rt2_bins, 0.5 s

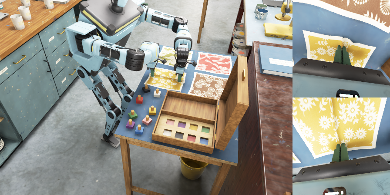R 344 45 14, 0 0 -100, 26 -97 0, 2. L 530 87 13, 0 1 -100, 25 -97 0, 2. Base. Camera 991 -1101 996, -38 63 -67, 85 52 0

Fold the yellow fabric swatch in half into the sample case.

0 127 128 132 128 128 128 248 128 128 133 127 129 128 247 128 128 128
